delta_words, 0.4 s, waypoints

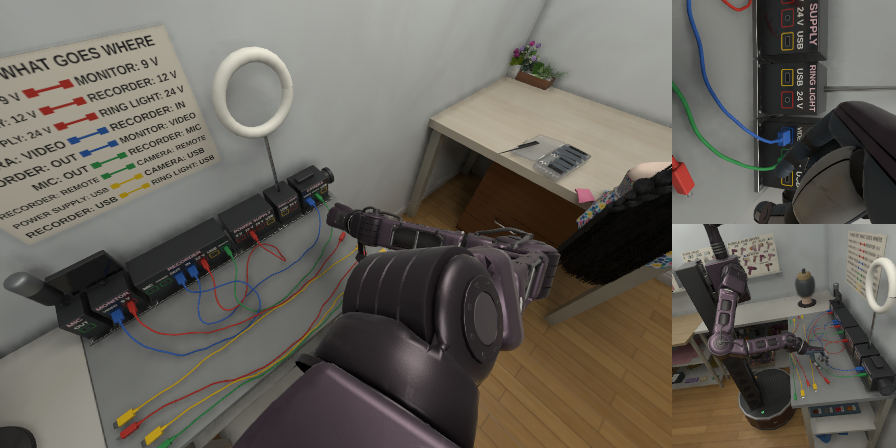R 18 592 469, 19 77 61, -94 -3 34, 12, tips 13 22 104, 12 57 105, 5 37 62, -8 34 56, -18 32 50. Base. Head -59 52. Camera 697, 0 79 61, 100 0 0

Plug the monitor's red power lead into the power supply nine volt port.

R left 5 down 88 away 5 cw 3 open 1t501500500i500501500m500500500r500500500l500500500 B500500500
